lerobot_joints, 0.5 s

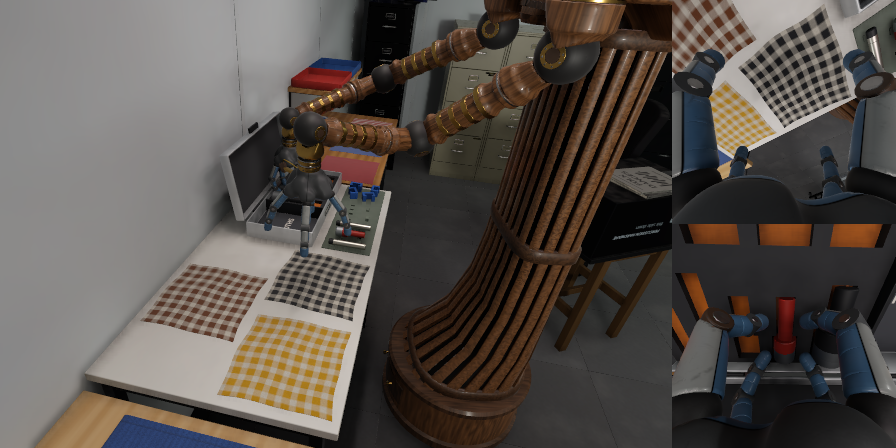R joints 40 60 -95 69 63 -75 -2, 759 -271 880, 0 0 -100, 82 58 0, 73, tips 0 -43 179, 44 0 179, 0 50 179, -43 0 179. L joints -50 48 79 104 -49 -107 46, 644 263 1030, 0 0 -100, 0 -100 0, 195, tips 0 110 179, 110 0 179, 0 -110 179, -110 0 179. Torso joints 534. Base. Camera 577 1213 1640, -1 -85 -53, -100 -3 6
{"right_j1.pos": 39.8, "right_j2.pos": 60.5, "right_j3.pos": -95.1, "right_j4.pos": 68.6, "right_j5.pos": 63.4, "right_j6.pos": -75.2, "right_j7.pos": -1.6, "right_grip.pos": 37, "right_thumb_x.pos": 0.0, "right_thumb_y.pos": -43.1, "right_thumb_z.pos": 179.0, "right_index_x.pos": 43.8, "right_index_y.pos": -0.4, "right_index_z.pos": 178.9, "right_middle_x.pos": -0.1, "right_middle_y.pos": 49.7, "right_middle_z.pos": 178.9, "right_ring_x.pos": -43.2, "right_ring_y.pos": 0.2, "right_ring_z.pos": 178.9, "left_j1.pos": -50.2, "left_j2.pos": 47.6, "left_j3.pos": 79.4, "left_j4.pos": 104.5, "left_j5.pos": -49.5, "left_j6.pos": -107.3, "left_j7.pos": 46.4, "left_grip.pos": 100, "left_thumb_x.pos": 0.0, "left_thumb_y.pos": 109.7, "left_thumb_z.pos": 178.9, "left_index_x.pos": 109.8, "left_index_y.pos": 0.0, "left_index_z.pos": 178.8, "left_middle_x.pos": 0.0, "left_middle_y.pos": -109.8, "left_middle_z.pos": 178.8, "left_ring_x.pos": -109.8, "left_ring_y.pos": 0.0, "left_ring_z.pos": 178.8, "t1.pos": 534.4, "forward.pos": 0.0, "left.pos": 0.0, "turn_left.pos": 0.0}

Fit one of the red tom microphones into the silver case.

{"right_j1.pos": 39.7, "right_j2.pos": 60.5, "right_j3.pos": -95.2, "right_j4.pos": 68.5, "right_j5.pos": 63.4, "right_j6.pos": -75.2, "right_j7.pos": -1.6, "right_grip.pos": 35, "right_thumb_x.pos": 0.0, "right_thumb_y.pos": -42.7, "right_thumb_z.pos": 178.7, "right_index_x.pos": 43.1, "right_index_y.pos": -0.3, "right_index_z.pos": 179.3, "right_middle_x.pos": -0.1, "right_middle_y.pos": 43.2, "right_middle_z.pos": 179.2, "right_ring_x.pos": -43.0, "right_ring_y.pos": 0.2, "right_ring_z.pos": 178.6, "left_j1.pos": -50.2, "left_j2.pos": 47.6, "left_j3.pos": 79.4, "left_j4.pos": 104.5, "left_j5.pos": -49.5, "left_j6.pos": -107.4, "left_j7.pos": 46.4, "left_grip.pos": 100, "left_thumb_x.pos": 0.0, "left_thumb_y.pos": 109.7, "left_thumb_z.pos": 178.9, "left_index_x.pos": 109.8, "left_index_y.pos": 0.0, "left_index_z.pos": 178.8, "left_middle_x.pos": 0.0, "left_middle_y.pos": -109.8, "left_middle_z.pos": 178.8, "left_ring_x.pos": -109.8, "left_ring_y.pos": 0.0, "left_ring_z.pos": 178.8, "t1.pos": 534.4, "forward.pos": -0.1, "left.pos": 0.1, "turn_left.pos": 0.0}
